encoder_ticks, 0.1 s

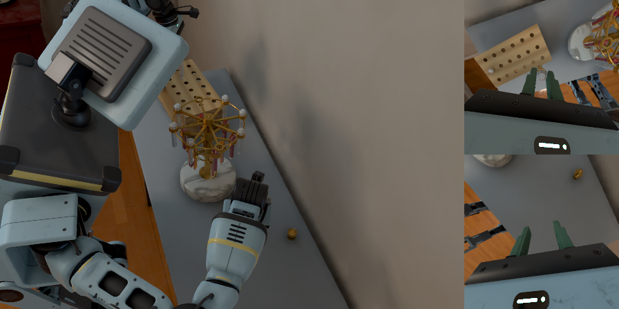R joints 116 49 -80 113 96 -84 -11, 479 -173 221, 6 25 -97, 97 -26 0, 45. L joints -14 90 69 121 102 -99 11, 387 436 319, 24 -9 -97, -38 -93 -1, 20. Torso joints 405. Base. Camera 282 -807 1220, 16 65 -74, 98 -18 5
3362,2606,1135,3328,3138,1093,1919,45,1884,3070,2833,3421,3204,921,2169,20,405,0,0,2048

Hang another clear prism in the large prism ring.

3364,2606,1136,3328,3139,1092,1919,45,1844,3161,2898,3429,3254,941,2264,0,404,0,0,2048
